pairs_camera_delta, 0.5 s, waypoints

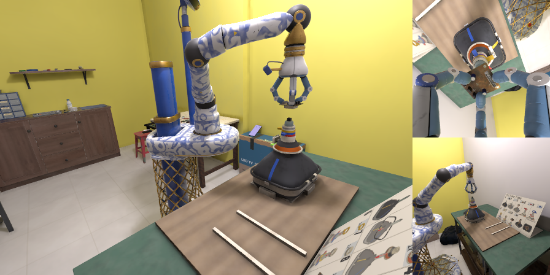R 284 -113 654, 6 94 32, 33 -33 89, 38, tips 0 -27 132, 26 14 133, -22 11 131. Base. Camera 435, -6 -94 -32

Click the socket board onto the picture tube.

position x=-2 y=+0 z=+2 rotation rx=+0.4 ry=+0.0 rz=+0.2 grip=-15 thumb thumb_x=+0 thumb_y=+1 thumb_z=+0 index index_x=-7 index_y=-3 index_z=-3 middle middle_x=+5 middle_y=+0 middle_z=-2
